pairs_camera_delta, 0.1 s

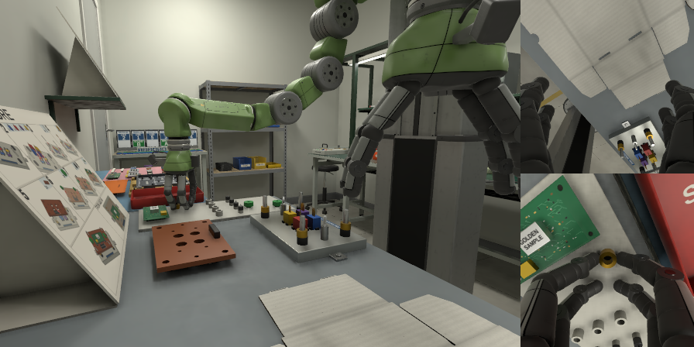R -217 84 790, 1 99 16, 12 -16 98, 17, tips 19 -15 147, 18 17 147, -18 15 146, -18 -14 146. L 165 9 277, 1 99 16, -98 -2 19, 126, tips 18 74 147, 18 -74 147, -18 -74 147, -18 74 147. Base. Camera 228, -1 -99 -16

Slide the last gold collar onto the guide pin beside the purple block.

R: position x=+4 y=-7 z=-2 rotation rx=-0.1 ry=+0.1 rz=-0.2 grip=-16 thumb thumb_x=+0 thumb_y=+12 thumb_z=-5 index index_x=+0 index_y=-18 index_z=-7 middle middle_x=+0 middle_y=-12 middle_z=-5 ring ring_x=+0 ring_y=+14 ring_z=-6 | L: position x=+0 y=+0 z=+0
